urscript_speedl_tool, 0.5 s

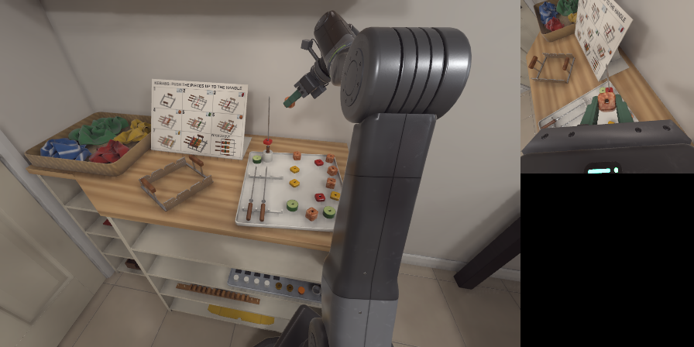R 99 278 716, -56 75 36, 54 0 84, 28. Base. Head 40 39. Camera 673, 0 63 78, 100 0 0

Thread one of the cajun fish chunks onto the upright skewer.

speedl(in_tool([0.136, 0.003, 0.062, 0.04, 0.01, -0.05]), a=5)
rq_move(212)
set_base([0.000, 0.000, 0.000])
set_head([0.00, 0.00])
